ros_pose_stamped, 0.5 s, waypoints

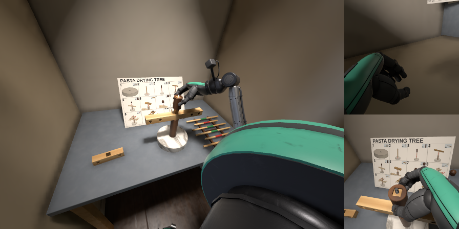R 410 -428 270, 31 61 -73, 89 -46 -1, 34, tips 15 22 125, 24 71 125, 6 71 125, -10 43 56, -22 42 51. L 521 17 673, 49 59 -64, -68 72 15, 20, tips 15 -30 125, 21 -64 125, 4 -64 125, -12 -65 122, -28 -67 109. Base. Head -45 31. Camera 127 -64 531, 52 -61 -60, -70 -70 10
right_pose: {position: {x: 0.4097, y: -0.4282, z: 0.2700}, orientation: {x: -0.797, y: -0.480, z: -0.312, w: 0.194}}
right_gripper: {position: 0.0336}
right_thumb: {thumb_x: 0.0151, thumb_y: 0.0225, thumb_z: 0.1246}
right_index: {index_x: 0.0241, index_y: 0.0706, index_z: 0.1254}
right_middle: {middle_x: 0.0063, middle_y: 0.0715, middle_z: 0.1247}
right_ring: {ring_x: -0.0100, ring_y: 0.0434, ring_z: 0.0556}
right_little: {little_x: -0.0220, little_y: 0.0422, little_z: 0.0508}
left_pose: {position: {x: 0.5211, y: 0.0168, z: 0.6728}, orientation: {x: -0.305, y: 0.853, z: 0.218, w: 0.362}}
left_gripper: {position: 0.0195}
left_thumb: {thumb_x: 0.0146, thumb_y: -0.0296, thumb_z: 0.1246}
left_index: {index_x: 0.0210, index_y: -0.0641, index_z: 0.1254}
left_middle: {middle_x: 0.0041, middle_y: -0.0641, middle_z: 0.1253}
left_ring: {ring_x: -0.0124, ring_y: -0.0648, ring_z: 0.1217}
left_little: {little_x: -0.0276, little_y: -0.0671, little_z: 0.1094}
base: {forward: 0.0000, left: 0.0000, turn_left: 0.000}
head: {pan: -0.792, tilt: 0.545}

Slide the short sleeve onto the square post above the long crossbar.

right_pose: {position: {x: 0.4094, y: -0.4278, z: 0.2399}, orientation: {x: -0.797, y: -0.476, z: -0.316, w: 0.193}}
right_gripper: {position: 0.0201}
right_thumb: {thumb_x: 0.0151, thumb_y: 0.0239, thumb_z: 0.1241}
right_index: {index_x: 0.0241, index_y: 0.0701, index_z: 0.1249}
right_middle: {middle_x: 0.0063, middle_y: 0.0710, middle_z: 0.1242}
right_ring: {ring_x: -0.0101, ring_y: 0.0437, ring_z: 0.0554}
right_little: {little_x: -0.0216, little_y: 0.0422, little_z: 0.0508}
left_pose: {position: {x: 0.5209, y: 0.0170, z: 0.6732}, orientation: {x: -0.305, y: 0.853, z: 0.218, w: 0.362}}
left_gripper: {position: 0.0198}
left_thumb: {thumb_x: 0.0147, thumb_y: -0.0288, thumb_z: 0.1249}
left_index: {index_x: 0.0209, index_y: -0.0647, index_z: 0.1258}
left_middle: {middle_x: 0.0041, middle_y: -0.0642, middle_z: 0.1254}
left_little: {little_x: -0.0275, little_y: -0.0676, little_z: 0.1094}
base: {forward: 0.0000, left: -0.0001, turn_left: 0.000}
